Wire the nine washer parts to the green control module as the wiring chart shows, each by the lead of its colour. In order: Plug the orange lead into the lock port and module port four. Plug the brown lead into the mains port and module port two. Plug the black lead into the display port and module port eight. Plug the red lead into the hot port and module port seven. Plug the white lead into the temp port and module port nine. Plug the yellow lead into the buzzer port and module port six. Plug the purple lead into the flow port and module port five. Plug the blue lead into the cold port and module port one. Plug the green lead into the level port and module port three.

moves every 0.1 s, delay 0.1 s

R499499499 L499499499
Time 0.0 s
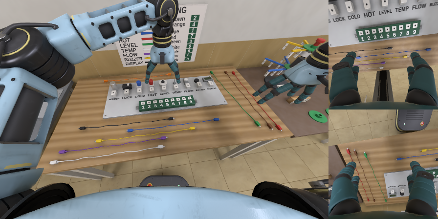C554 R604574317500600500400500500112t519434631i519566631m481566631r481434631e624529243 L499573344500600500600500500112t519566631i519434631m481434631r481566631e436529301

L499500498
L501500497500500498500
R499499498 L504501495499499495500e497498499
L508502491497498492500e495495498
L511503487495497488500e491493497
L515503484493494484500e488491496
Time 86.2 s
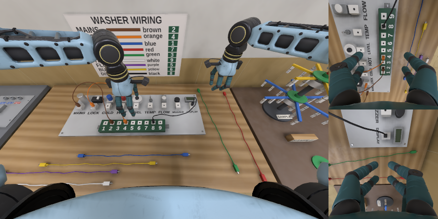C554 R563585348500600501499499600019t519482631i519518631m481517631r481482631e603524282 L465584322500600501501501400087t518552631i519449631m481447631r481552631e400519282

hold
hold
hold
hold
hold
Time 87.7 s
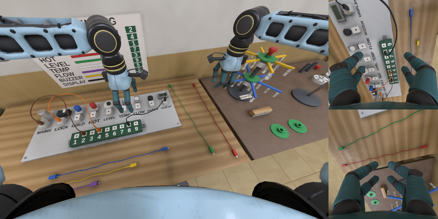C554 R563582346500600500499500600019t519482631i519518631m481517631r481482631e603523281 L465581322500600500501500400087t518552631i519449631m481448631r481552631e400518281

B495490463
B498495480
B501496489
B504491483
B508483468
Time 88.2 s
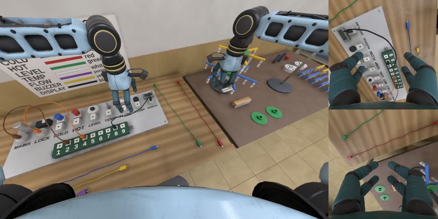C554 R564582347501600500499500600019t519482631i519518631m481517631r481482631e605523281 L466581322500600500501500400087t518552631i519449631m481448631r481552631e402518282

B511475453
B513468442
B514465436
B514466437
B512470444
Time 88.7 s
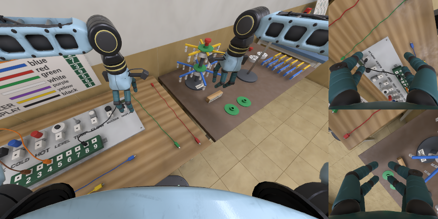C554 R563582346500600500499500600019t519482631i519518631m481517631r481482631e602523280 L465581321500600500501500400087t518552631i519449631m481448631r481552631e399518281

B509476455
B506485470
B503494488
hold
hold
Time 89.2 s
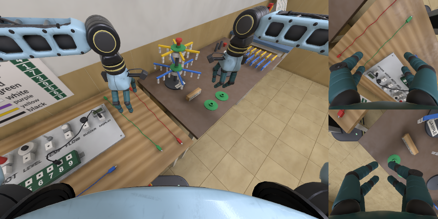C554 R563582346500600500499500600019t519482631i519518631m481517631r481482631e602522281 L465581321500600500501500400087t518552631i519449631m481448631r481552631e399518281

hold
hold
hold
hold
hold
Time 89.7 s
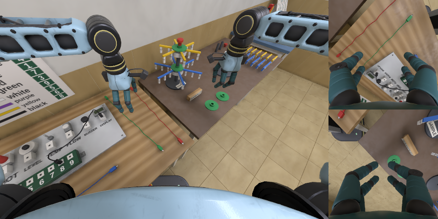C554 R563582346500600500499500600019t519482631i519518631m481517631r481482631e603523281 L465581322500600500501500400087t518552631i519449631m481448631r481552631e400518281

hold
R493499491499502498500 L495499510501502501500t500488500i500512500m500511500r500489500
R486499482499504497500 L491499523502504503500
R476500471497507494500 L485500538504508505500t500488500i500512500m500511500r500489500
R469500464496509491500 L480500548505512507500t500488500i500512500m500511500r500489500
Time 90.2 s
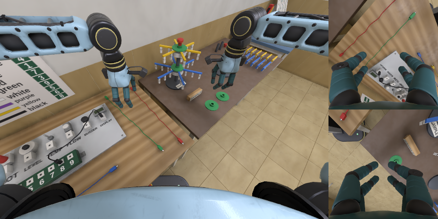C554 R559582342504600499503501600019t519482631i519518631m481517631r481482631e602521281 L463581329497600502497502400065t518540631i519459631m481458631r481542631e402519283

R464501458494513488500e478483508 L477501557507517510500t500488500i500512500m500511500r500488500e519502515
R461501455493517485500 L475502562510521514500t500488500i500512500m500512500r500488500e523501517
R460503454491520482500 L475502565512525517500t500488500i500512500m500512500r500488500e524502516
R460504454490522480500 L476503564514528518500t500489500i500512500m500513500r500488500e521504515
R462506457489524479500 L478505561515530520500t500495500i500506500m500511500r500489500e518506513
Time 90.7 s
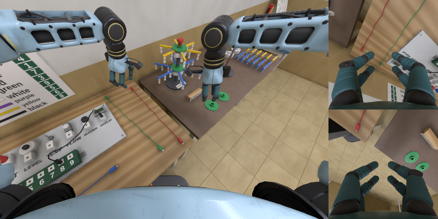C554 R543583323524596485529508595019t519482631i519518631m481517631r481482631e589513286 L453582355481597518465510407029t518522631i519476631m481475632r481525631e411520290

R464508460489524478500 L481507557515532520500t500496500i500506500m500506500r500494500e514507511
R467513464490524478500 L483510552515532521500t500497499i500504499m500503499r500497499e510508509
R469519467490524478500 L485513548515533521500t500493498i500510497m500508497r500492497e506509507
R470529470490524479500 L486522544515533521500t500499500i500501500m500501500r500499500e499518507
R473539472490522480500 L488532541515532520500t500502501e495527508
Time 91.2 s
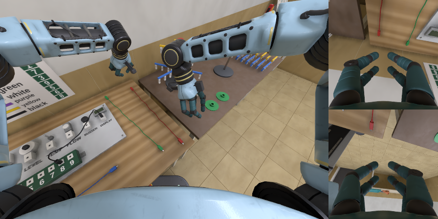C554 R529589308544580459563506577019t519482631i519518631m481517631r481482631e566515295 L445587379470582548423510436014t518515630i519485630m481484630r481516630e415524294

R477548476492518484500e464542521 L489546536514529518500t500503501e493540510
R482553481495513488500e475548519 L490556531511524515500
R487553485497508494500e483545515 L493560523508516509500e501545510
R492550489e490541511 L495557516e505544509
R496542492e496537508 L497549509
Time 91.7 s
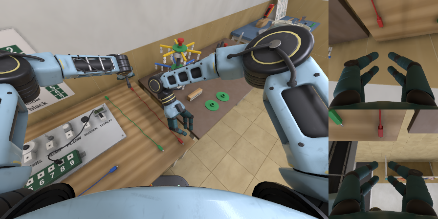C554 R522611299547568443577500564019t519482631i519518631m481517631r481482631e555534302 L441609393474569567407500463020t518518631i519482631m481482631r481518631e415541298

R498533494 L498538505
R499520496 L499524502
hold
hold
R501500499
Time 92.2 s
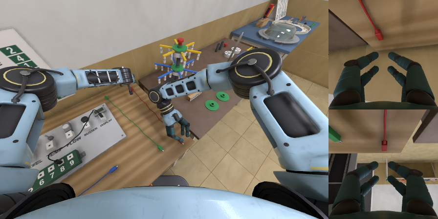C554 R521620298547568443577500564019t519482631i519518631m481517631r481482631e554541303 L440620395474568568407501464020t518518631i519482631m481482631r481518631e416548299

hold
hold
L501499499500500501500
hold
hold
hold
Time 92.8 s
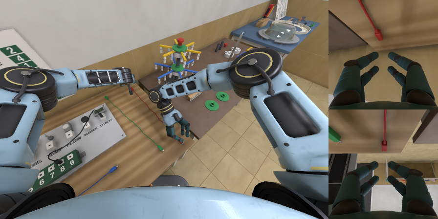C554 R521620298547568444577500564019t519482631i519518631m481517631r481482631e554541303 L440620395474568568407500464020t518518631i519482631m481482631r481518631e417548299

hold
hold
R501500499 L501499498
R502500499
hold
L501499499
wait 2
L503499499500495500500
R502499499 L506499500500490500500
L508499500500483500500
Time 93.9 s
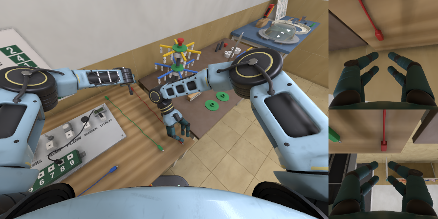C554 R521620298547568444577500564019t519482631i519518631m481517631r481482631e555541303 L441620395472568568408500461020t518518631i519482631m481482631r481518631e419549300

R504500500 L508499500500478500500
R503500500500501500500 L508498500500479500500
L506499499500483500500
L504499498500490500500
R501499499
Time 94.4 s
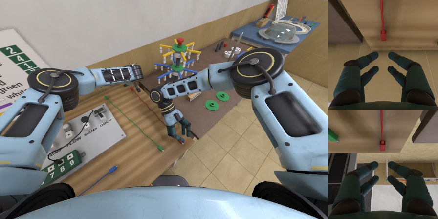C554 R522620299546568443577500563019t519482631i519518631m481517631r481482631e555541303 L443620395455569557422500438020t518518631i519482631m481482631r481518631e430553303

hold
hold
hold
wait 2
R500509498 L499508499
R500519498501500500500 L499517500
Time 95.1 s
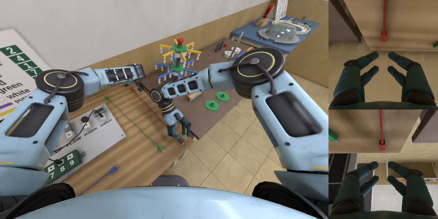C554 R522620299546568443577500563019t519482631i519518631m481517631r481482631e555541303 L443620395454569556423500436020t518518631i519482631m481482631r481518631e431554303

R500526498 L499525500501501500500
R500526499 L500526499
R501523499 L500522498
R501518499 L500516498
L500510498
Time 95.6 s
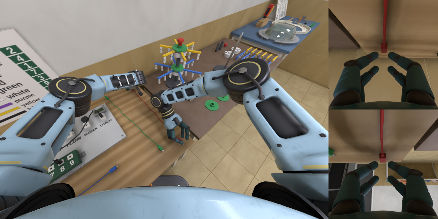C554 R522630298546568443578500563019t519482631i519518631m481517631r481482631e553548304 L443630395454568557423500437020t518518631i519482631m481482631r481518631e434560303

hold
R500501499
hold
hold
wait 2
Rt500505500i500496500m500496500r500505500 L501499498t500495500i500505500m500505500r500495500
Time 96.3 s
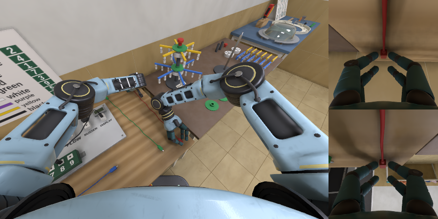C554 R522632298546568444577500563019t519482631i519518631m481517631r481482631e553549304 L443632395454568557422501437020t518518631i519482631m481482631r481518631e435561303

hold
Rt500505500i500496500r500505500 Lt500495500i500505500m500506500r500495500
Rt500504500i500496500m500496500r500505500 L501499498t500495500i500505500m500506500r500495500
Rt500501500i500501500 Lt500500499i500500499m500506500r500495500
Rt500504498i500494498m500496499r500505498 Lt500501500m500506500r500495500
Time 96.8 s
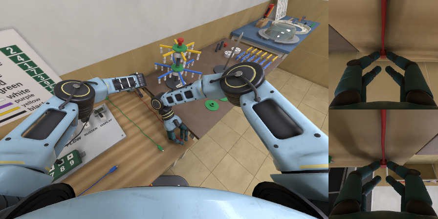C554 R522632299546568444577500563011t519487632i519515631m481512631r481489631e553549304 L443632395454568557422501437011t518513632i519486632m481490631r481511631e435561303

Rt500513494i500481491m500484492r500517491 Lm500506500r500494500
Rt500519490i500471484m500475486r500525485 Li500501500r500495500
Ri500472485m500479488r500520488 Lt500490496i500514495m500513493r500487494
R500500499t500517492m500481489 L500500498t500481491i500527486m500526483r500475484
Lt500475486i500536477m500534474r500466474
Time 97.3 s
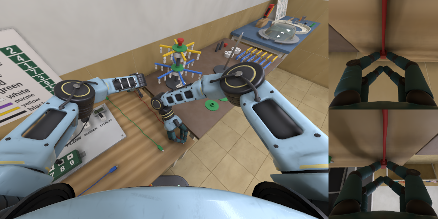C554 R522632298546568444577500563008t519489630i519513630m481506628r481496628e553549304 L443632395454568557422501437009t518512630i519487631m481495631r481506631e435561303

R500501499 Lr500467475
hold
Lt500478488
hold
hold
R501501498
hold
R501502499
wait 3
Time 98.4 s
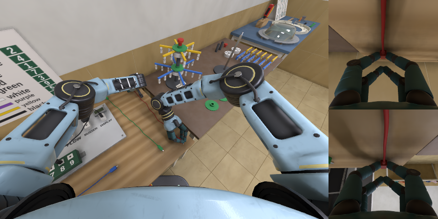C554 R522632299546569444577499563008t518489630i519513630m481506628r481496628e553549304 L443632395454568557422501437007t518511630i519488630m481496630r481505630e435562303

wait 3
Rt500515494m500511503r500490503
Rm500513504r500488504
Rm500514505r500486505
Ri500474486m500514504r500486504
R501502498m500515503r500485503
Rm500515502r500485502
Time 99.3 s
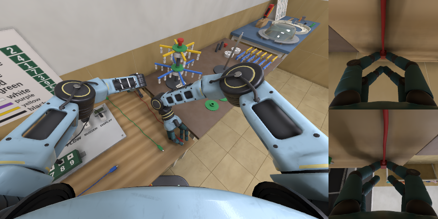C554 R522632299546569444578499563008t518489631i519513630m481522633r481480633e553549304 L443632395454568557422501437007t518511630i519488630m481496630r481505630e435562303

Rm500515501r500485501
Rm500515500r500485501
Rm500515499r500485500
Rm500515498r500485499
Rm500514498r500485498
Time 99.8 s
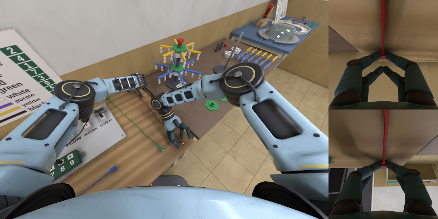C554 R522632299546569444578499563008t518489630i519513630m481544634r481458635e553549304 L443632395454568557422501437007t518511630i519488630m481496630r481505630e435562303

Rm500510499r500485497
hold
hold
R501492498 L500490499
R501480498 L500478499t500478489i500535476e496486503
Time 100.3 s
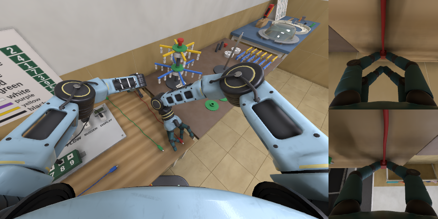C554 R522632299546569444578499563008t518489631i519513630m481556633r481442632e553549304 L443632395454568557422501437007t518511630i519488630m481496630r481505630e435561303

R500462498 L498460496500499501500e488473502
R499448497500498500500 L494447491500498501500e479464499
R499441495499495500500 L484440481500495500500
R499440494499492499500 L474439472500492500500
R499446493499490499500 L467445463500489500500
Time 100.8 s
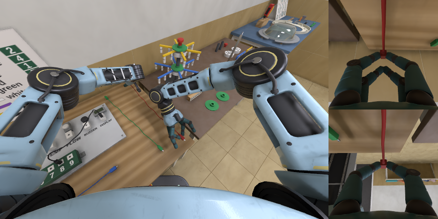C554 R521614298548569446575500566008t518489631i519513630m481556633r481442632e557536302 L440614391452568556424500435007t518511630i519488630m481496630r481505630e423546301

R500452494499488499500 L464452458499487500500e460468481
R501458495499486499500 L462458453499485500500e462471478
R502461496500484500500 L461461449498483499500e463475475
R503465497505483506500 L461464445494481493500e461480471
R505469498511483513500 L462468444490479486500
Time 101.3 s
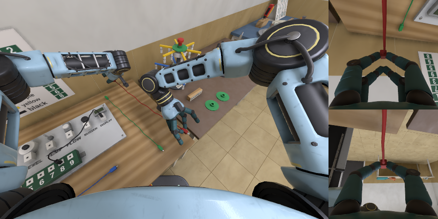C554 R522594296557569457561500579008t518489631i519513630m481556633r481442632e558524299 L424594372443569545438501421007t518511630i519488630m481496630r481505630e404533291

R505476499516485521500 L467474449486480478500
R504482499518487526500 L473481454484482472500
R501489499519489530500 L478488459483484467500
R498494499518491533500 L482493461484485465500
R495498498517491535500e561501477 L484498462486485463500
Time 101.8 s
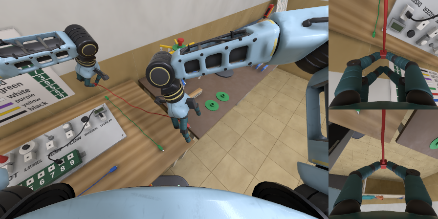C554 R522587297535593488543496590008t518489631i519513630m481556633r481441632e579515292 L411586352466593515461501408007t518511630i519488630m481496630r481505630e389534277

R493502497516492536500e561510475 L487501462487486462500
R492504498514493536500e560519474 L491504466489487462500
R491505499512493535500 L496505470491488463500
R489506502511493536500 L506506474492488462500
R484507505510493537500 L518507477493488461500
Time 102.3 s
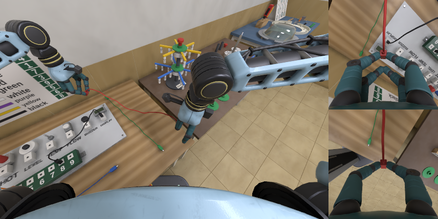C554 R518588298483598511535495594008t518489631i519513630m481556633r481441632e604523281 L408587337519598497480501402007t518511630i519488630m481496630r481505630e379541263

R473507508509494538500 L536507481494488461500
R463507508507494535500 L551506486496489463500
R457506506505494527500e497519511 L561504492498490472500e497507491
R456504503503494517500 L563502498499492482500
R461502502501496509500 L557501502499494491500
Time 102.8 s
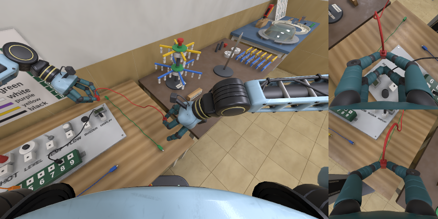C554 R502590301438577518527500596008t518489631i519513630m481556633r481441632e609535281 L427590331564577498496500400007t518511630i519488630m481496630r481505630e376546257

R470501501 L546500504
R482501501 L529499503
hold
R498500499
hold
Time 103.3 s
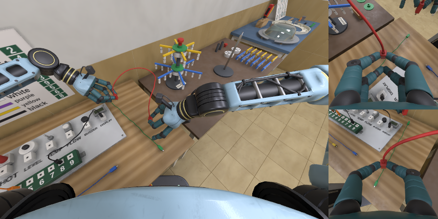C554 R492591302434573516524501597008t518489631i519513630m481556633r481441632e603534286 L442590332567574499500499400007t518511630i519488630m481496630r481505630e377545260

L501500499
hold
hold
Lt500479489i500536475
L501500499
